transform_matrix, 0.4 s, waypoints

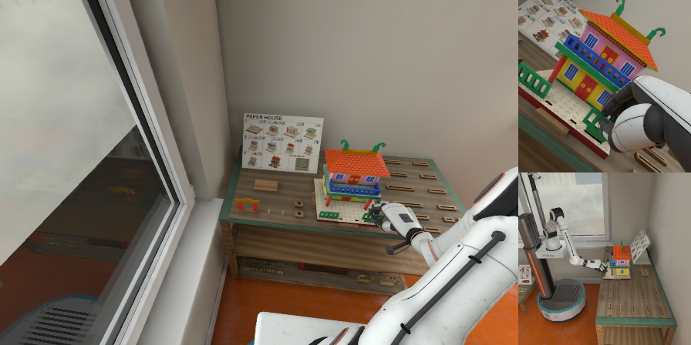R 598 -269 815, 41 8 -91, 90 13 42, 0, tips 27 80 167, 30 101 179, 5 97 177, -14 57 94, -30 55 85. Base. Camera 23 164 1615, 71 8 -70, 11 -99 0
matrix: -0.151 0.898 0.414 0.598 0.988 0.129 0.080 -0.269 0.018 0.421 -0.907 0.815; gripper: 0.000; thumb: 0.027 0.080 0.167; index: 0.030 0.101 0.179; middle: 0.005 0.097 0.177; ring: -0.014 0.057 0.094; little: -0.030 0.055 0.085
base: 0.000 0.000 0.000

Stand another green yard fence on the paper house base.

matrix: -0.202 0.875 0.439 0.603 0.979 0.168 0.117 -0.272 0.029 0.453 -0.891 0.811; thumb: 0.027 0.087 0.163; index: 0.030 0.096 0.179; middle: 0.005 0.093 0.176
